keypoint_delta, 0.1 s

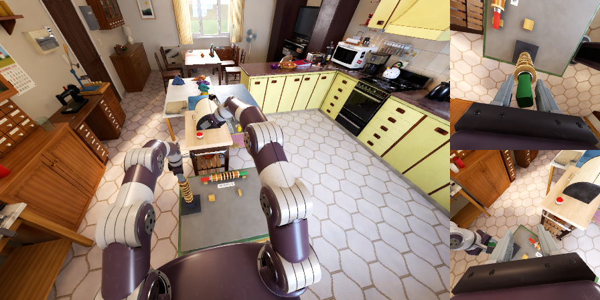R -96 465 662, -59 70 40, 56 0 83, 50. L -252 718 507, 0 100 0, 27 0 -96, 45. Base. Camera 1100, 0 71 71, 100 0 0

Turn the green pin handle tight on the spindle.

R500500500 L500500500517499507482499492 B500500500
